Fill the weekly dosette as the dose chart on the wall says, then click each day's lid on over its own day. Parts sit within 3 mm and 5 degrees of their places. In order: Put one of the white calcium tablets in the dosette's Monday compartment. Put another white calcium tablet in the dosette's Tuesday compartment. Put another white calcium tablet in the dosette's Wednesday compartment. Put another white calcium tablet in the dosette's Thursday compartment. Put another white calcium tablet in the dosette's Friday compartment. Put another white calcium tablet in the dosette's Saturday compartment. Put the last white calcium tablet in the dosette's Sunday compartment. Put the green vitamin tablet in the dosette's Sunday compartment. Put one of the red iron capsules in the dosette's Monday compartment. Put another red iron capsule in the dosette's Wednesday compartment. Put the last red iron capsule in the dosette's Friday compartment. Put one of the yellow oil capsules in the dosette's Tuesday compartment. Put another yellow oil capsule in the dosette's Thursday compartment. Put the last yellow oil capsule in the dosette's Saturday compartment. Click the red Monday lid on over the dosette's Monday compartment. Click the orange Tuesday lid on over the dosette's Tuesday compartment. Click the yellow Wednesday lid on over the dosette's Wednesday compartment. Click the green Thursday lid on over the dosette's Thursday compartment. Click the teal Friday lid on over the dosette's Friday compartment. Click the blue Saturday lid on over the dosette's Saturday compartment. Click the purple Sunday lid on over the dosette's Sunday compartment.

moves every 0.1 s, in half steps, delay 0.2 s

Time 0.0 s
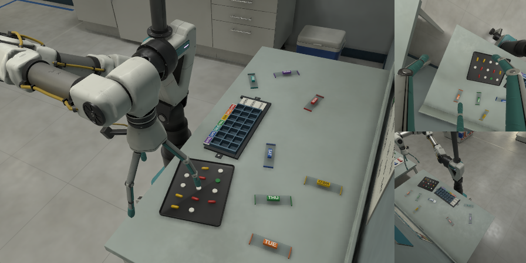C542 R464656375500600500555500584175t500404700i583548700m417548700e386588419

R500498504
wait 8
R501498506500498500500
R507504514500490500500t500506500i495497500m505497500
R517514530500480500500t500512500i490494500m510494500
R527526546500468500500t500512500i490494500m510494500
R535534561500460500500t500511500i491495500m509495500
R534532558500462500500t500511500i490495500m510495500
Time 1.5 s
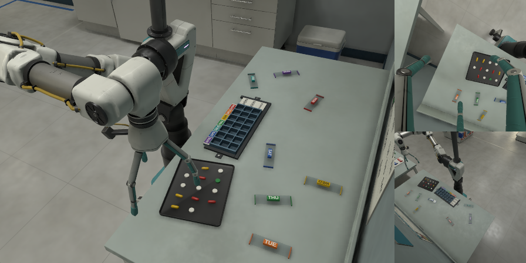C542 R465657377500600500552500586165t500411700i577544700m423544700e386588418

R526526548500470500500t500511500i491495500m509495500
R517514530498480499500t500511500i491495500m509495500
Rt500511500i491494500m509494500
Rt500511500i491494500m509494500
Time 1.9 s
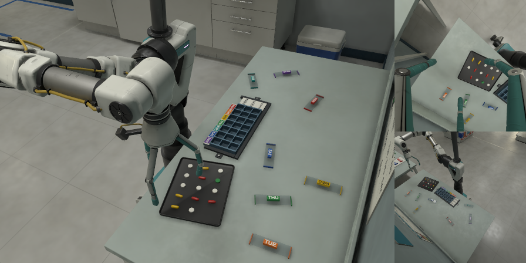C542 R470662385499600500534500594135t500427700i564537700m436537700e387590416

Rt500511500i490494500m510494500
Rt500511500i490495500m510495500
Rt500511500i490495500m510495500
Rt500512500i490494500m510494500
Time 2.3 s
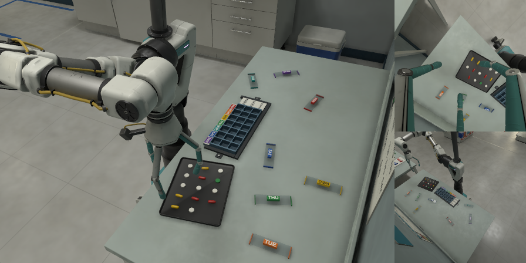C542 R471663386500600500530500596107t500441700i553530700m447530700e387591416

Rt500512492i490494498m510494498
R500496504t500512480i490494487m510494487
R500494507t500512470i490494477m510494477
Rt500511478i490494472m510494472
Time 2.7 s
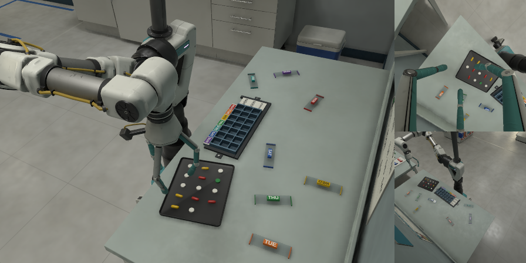C542 R471663386500600500529500596076t500458698i539523699m461523699e387591416

Rt500511489i491495481m509495481
Rt500510498i492495492m508495492
Rt500506500i494497499m506497499
Ri496498500m504497500
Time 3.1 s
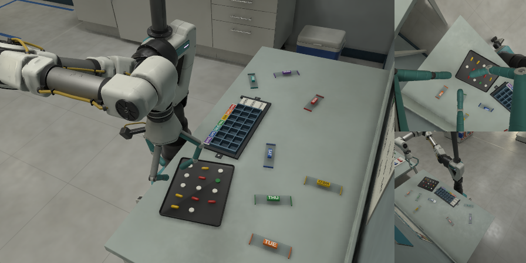C542 R471663387500600500530500596042t500474668i524514669m476514669e387591416

Rt500504498i496498498m504498498
Rt500500499i499499500m501499500 B498502503
Rt500499500 B491511513
B481523527
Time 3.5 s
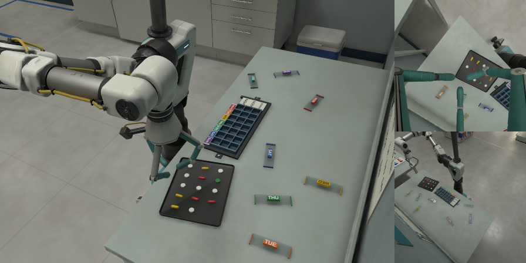C542 R471662387500600500529500596025t500482667i517510667m483510667e387591416

B472534541
B465542550
B463545553
B464542552
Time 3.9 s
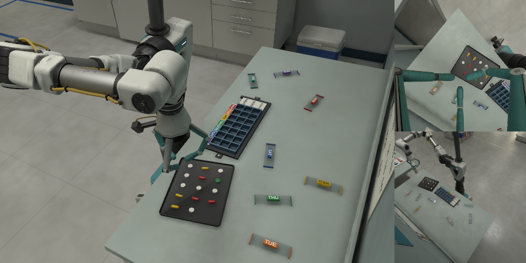C542 R481663401500600500521500598027t500480667i518510668m482510668e397590425

B469535545
B477525533
B488513518
hold
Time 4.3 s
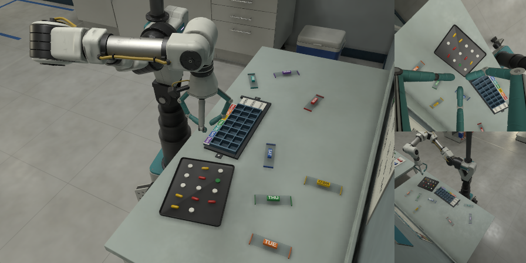C542 R495662428500600499508501600027t500480667i518510668m482510668e406590436

hold
hold
hold
hold
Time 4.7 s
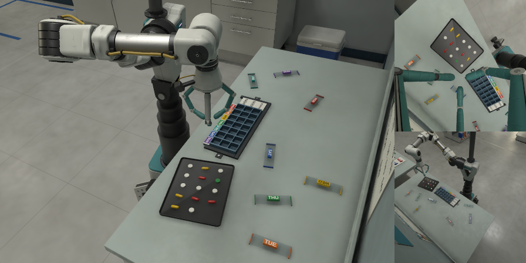C542 R497662431500600500505500600027t500480667i518510668m482510668e408591438

hold
hold
R500496504500500500500
hold
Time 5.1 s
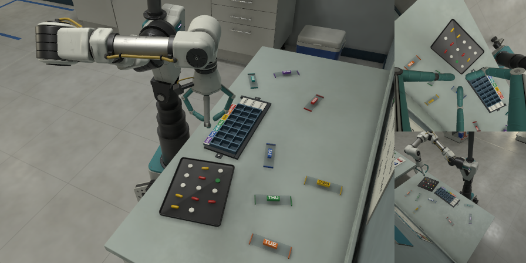C542 R497663431500600500505500600027t500480667i518510668m482510668e408591438

hold
hold
hold
hold
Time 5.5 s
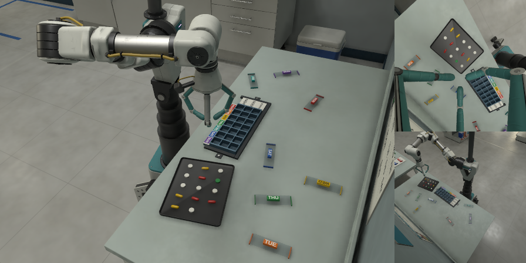C542 R497663431500600500505500600027t500480667i518510668m482510668e408591439

R498498503
R494502501500496500500
R492506497500490500500
R485514493501480498500
R480524490501470498500e477536488
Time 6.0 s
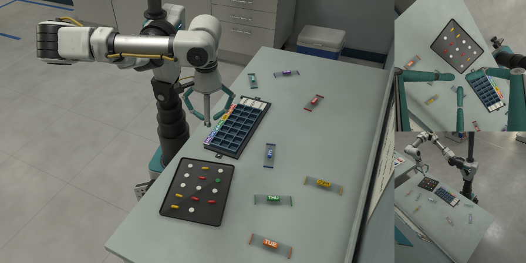C542 R497663431500600500504500600027t500480667i518510668m482510668e407591438

R475534486504460498500e471546486
R472544484504452498500
R471552486505442496500
R472562489505432496500e469574478
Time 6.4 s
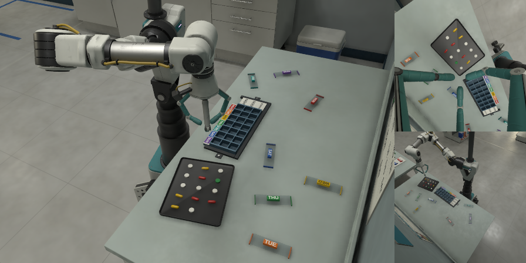C542 R494666429501600501491499600027t500480667i518510668m482510668e405595437

R477570495505422496500e475584472
R484576499503412495500e481590471
R492580505503404495500e489592469
R500582512503398492500e495594471
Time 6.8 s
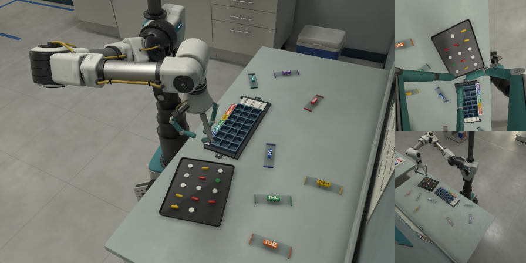C542 R490677427502600505454497589027t500480667i518510668m482510668e399609433

R507584519503392492500e505592470
R515582524501388491500e517588470
R524578530498386492500e527584470
R530570531495384492500e536576471
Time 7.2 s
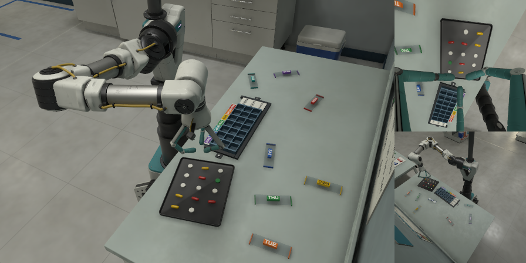C542 R490688428503600508419498558027t500480667i518510668m482510668e399620429

R535564534495384492500e542564472
R536556533494388494500e541556474
R536548533493394496500e544548476
R535538530492400495500e545538479
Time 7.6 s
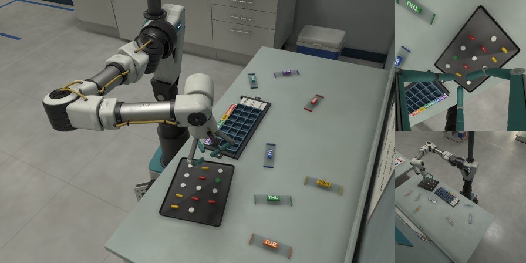C542 R494700432502600508400502500027t500480667i518510668m482510668e404633424

R535532527491410496500e544530480
R533524523492420497500e539520484
R527520520491430499500e535514487
R521514516493444500500e525508490
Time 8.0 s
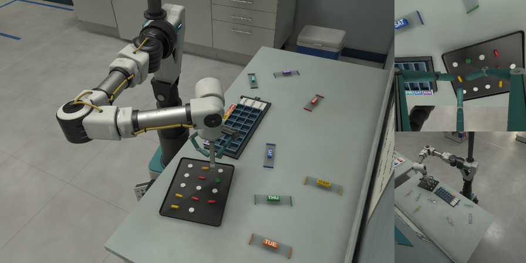C542 R499708436500600505415503448027t500480667i518510668m482510668e411639421

R515510514494458498500e518506495
R509504508496472500500e508504498
hold
R502498504
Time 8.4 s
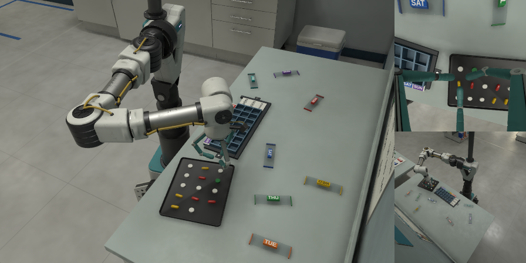C542 R503711439500600501438500421027t500480667i518510668m482510668e417642418

hold
hold
hold
R499522502
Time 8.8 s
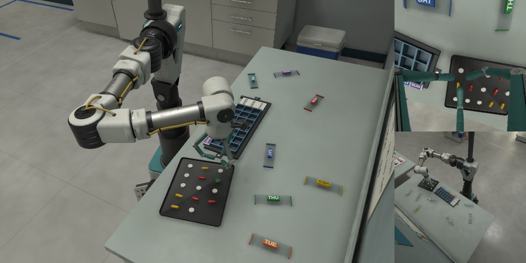C542 R504711439500600500442500419027t500480667i518510668m482510668e418642418

R499546502
R500562500
R503564499
R503558499
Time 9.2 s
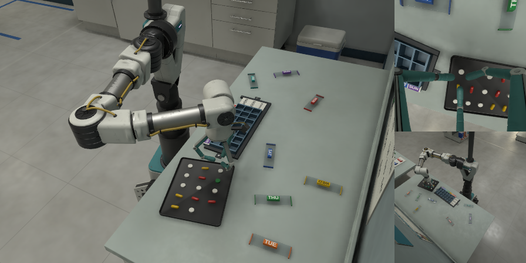C542 R504715439500600500442500419027t500480667i518510668m482510668e418642418

R503550499
R501540503
R499530502
R498520503
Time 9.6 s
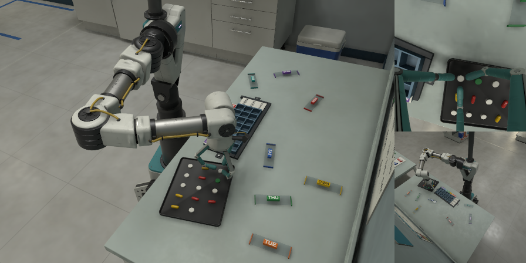C542 R505724438499600500442500419027t500480667i518510668m482510668e419643418

hold
hold
R499502502
hold
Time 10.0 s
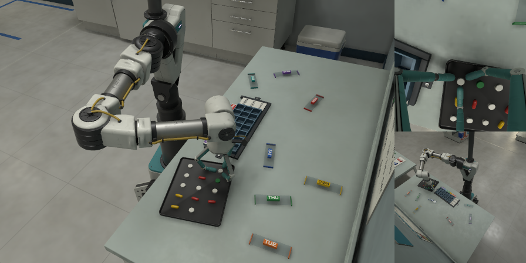C542 R505727438500600500442500419027t500480667i518510667m483510667e419643418

R499502502500498500500t500499502
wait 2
R499502502500500500500t500499502m500501500
Rt500501502i497499500m503499500
Rt500504501i496498500m504498500
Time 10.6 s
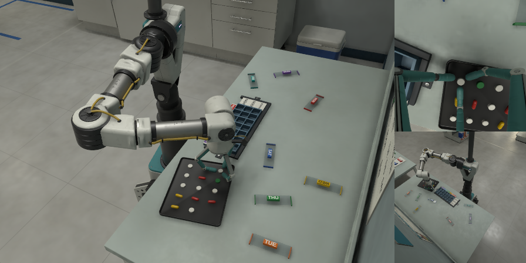C542 R505727438500600500442500418027t500481667i517510667m483510667e419643418

Rt500504501i496498500m504497500
R497502501t500504501i496497500m504497500
Rt500504501i496497500m504498500
Rt500504501i496498500m504498500
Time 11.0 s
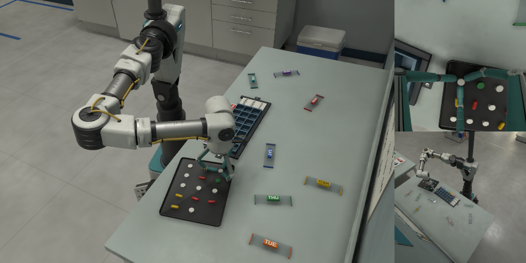C542 R505727438500600500442500418018t500485667i513508667m487508667e419643418

Rt500499500i499500499m501500499
Rt500501499i497499498m503498498
hold
Rt500501500m503499499
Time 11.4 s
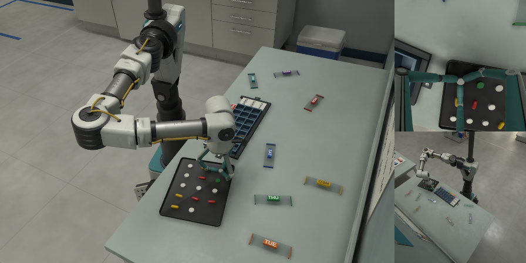C542 R505727438500600500442500418014t500487666i512507667m488507667e419643418

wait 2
R498490503
R498478506
R508460522
R521446542500498500500
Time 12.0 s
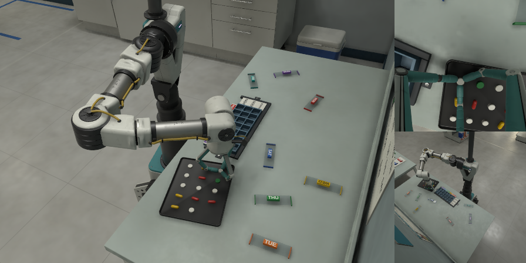C542 R505727438500600500442500418014t500487666i512506667m488506667e419643418

R535436570
R549434591500496500500e583504482
R555446607500496500500e599504483
R559464612500496500500e616502487
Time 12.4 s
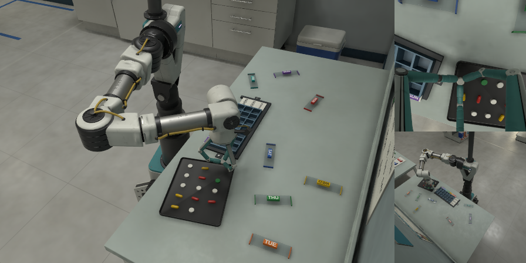C542 R508720444500600500443500418014t500487667i512506667m488506667e422644417

R557482615500494500500
R557492615
R558496616500496500500
R558498616500496500500
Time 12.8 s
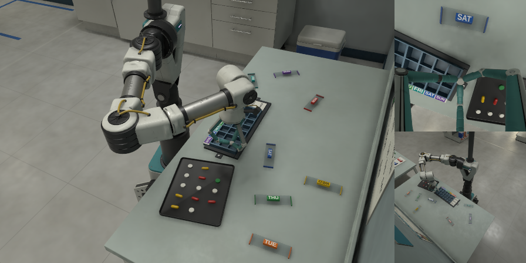C542 R517714461500600500445500416014t500487667i512506667m488506667e440644414

R558498616500496500500
R559498615500496500500e631506525
R559496615501496498500
R559496615501494498500
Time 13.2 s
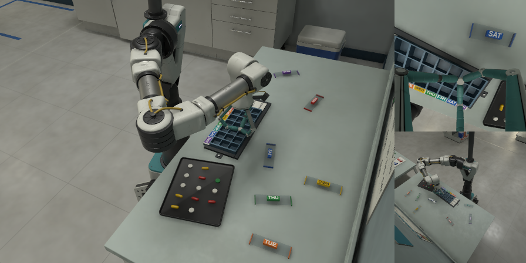C542 R528714481500600500447500415014t500487667i512506667m488506667e468647417

R557498615
R557498615
R552498607501496498500
R547500597501496498500
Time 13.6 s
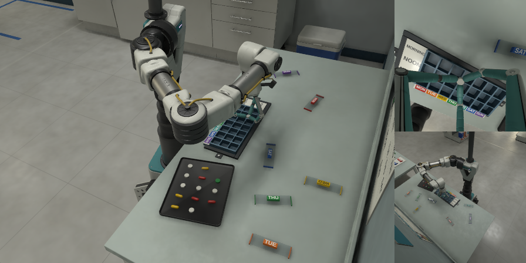C542 R536714496500600500449500414014t500487667i512506667m488506667e484647422

R537506576
R526512555500496500500
R514518533e526506522
R505520518
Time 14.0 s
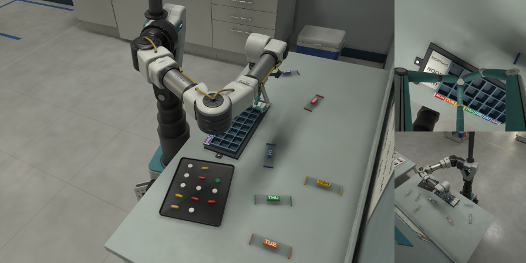C542 R543715510500600500451500413014t500487667i512506667m488506667e500648432

R500516507501500498500
hold
R499504502500500500500
hold
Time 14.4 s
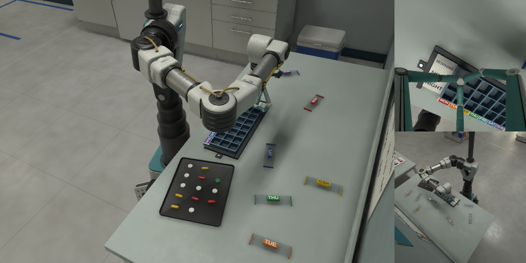C542 R545718513500600500451500413014t500487667i512506667m488506667e504649434

hold
hold
R503510502
R506520502498502499500i498499500
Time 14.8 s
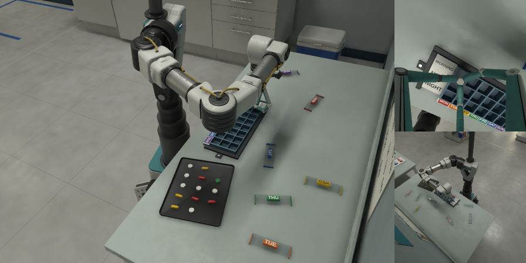C542 R545718513500600500451500413014t500487667i512506667m488506667e504649434

R506528502t500502499
R503526502i497499499
R501518503
Rt500501499i498499499m502499499
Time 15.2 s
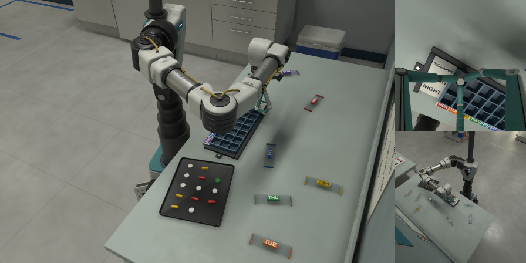C542 R546722513500600500451500413014t500488666i512506668m488507667e504651435

Rt500501500i499500500m501500500
Rt500499500i501500501m499500500
Rt500498500i502501501m499501500
Rt500497500m498501500
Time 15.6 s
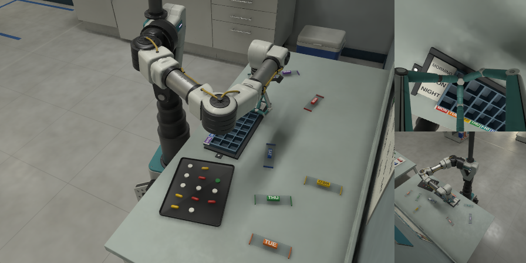C542 R546723513500600500451500413014t500488666i512507667m488507667e504652435

Rt500496501i503502501m498501500
Rt500496501i504502501m497502500
Rt500496501i505502501
Rt500496501i504502501
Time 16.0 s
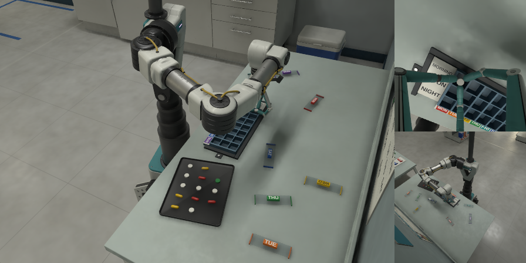C542 R546723513501600500451500413017t500486666i513507667m486508667e504652435

Ri504502501
Rt500497502i503502502
Rt500498502
Rt500497502i501501501
Rt500500501i497499499m503499499
hold
R499500502
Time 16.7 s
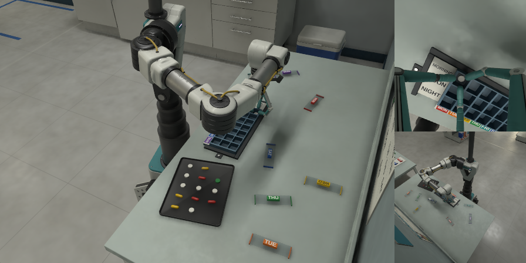C542 R546723513501600500451500413024t500483666i517509667m484509667e504652435

R499492502m499500500
R496480500499498502500t500498501i502501501m497501501
R481462485499496502500t500497501i503502501m496502501
R464450467500490500500
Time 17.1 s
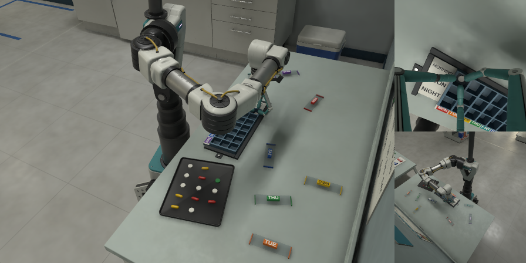C542 R546722513500600500451500413020t500483667i514508666m486508666e504651435

R438452441500486500500
R418464421500482500500
R404478409499480502500
R398488403499480502500
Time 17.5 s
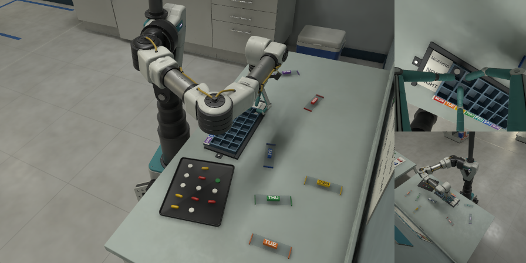C542 R542717509500600500454500411026t500480667i517510667m483510667e499649431

R396494402499478502500e339488436
R396496402499478502500e326486445
R396498402500478500500
R396498402499478502500
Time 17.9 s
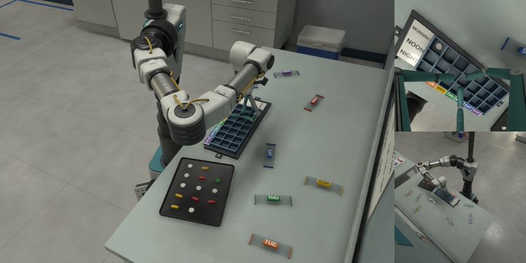C542 R527714494500600500464500407027t500480667i517510667m483510667e478647420

R396498402499478502500
R398496403499478502500
R398496403499480502500
R398496403500480500500
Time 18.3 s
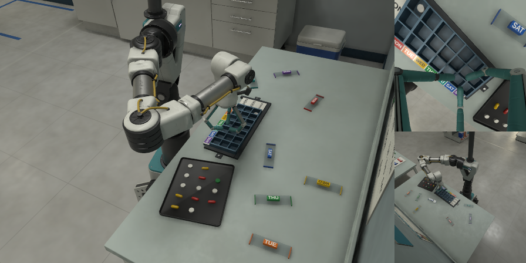C542 R511714478500600500476500403027t500480667i517510667m483510667e450645414

R396498402499478502500e298482548
R398498403499478502500e308482562
R405502410499478502500e332488568
R416508420498480499500
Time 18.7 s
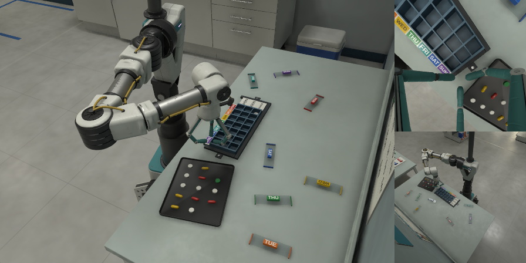C542 R495714462500600500486500401027t500480667i517510667m483510667e419642418

R433520438498484499500
R451530454498488499500
R471532474499492502500
R486528489
